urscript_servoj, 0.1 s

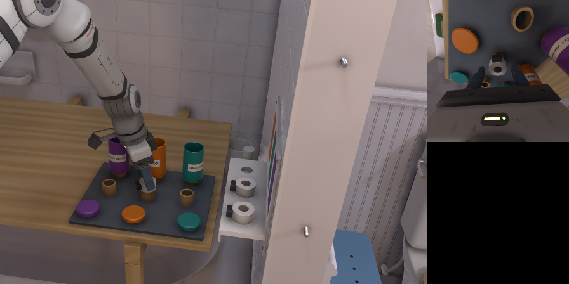R joints 5 52 92 -21 27 61, 680 -92 72, 16 -18 -97, 74 67 0, 60. Torso joints 582. Base. Camera -177 -507 735, 83 24 -50, 32 -95 7
servoj([0.0881, 0.9110, 1.6064, -0.3730, 0.4731, 1.0629])
rq_move(116)
set_torso([0.582])
set_base([0.000, 0.000, 0.0000])

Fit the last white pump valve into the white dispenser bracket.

servoj([0.0927, 0.9403, 1.5951, -0.3850, 0.4538, 1.0708])
